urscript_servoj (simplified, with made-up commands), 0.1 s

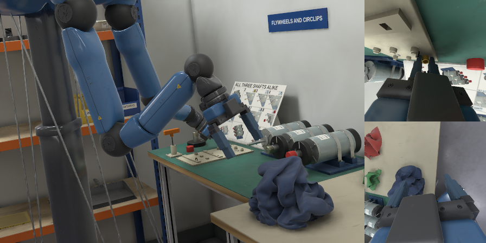R joints 12 6 125 0 -105 33, 506 -306 260, 43 -9 -90, -65 -72 -24, 94. L joints 75 21 53 47 -61 96, 353 685 27, 70 13 -71, -18 98 0, 20. Torso joints 753. Camera 595 -1547 562, -19 97 -18, 98 17 -11
right: servoj([0.2090, 0.1016, 2.1860, -0.0008, -1.8324, 0.5727])
right: rq_move(0)
left: servoj([1.3105, 0.3578, 0.9299, 0.8212, -1.0620, 1.6763])
left: rq_move(202)
set_torso([0.753])

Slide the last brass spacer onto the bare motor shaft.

left: rq_move(255)
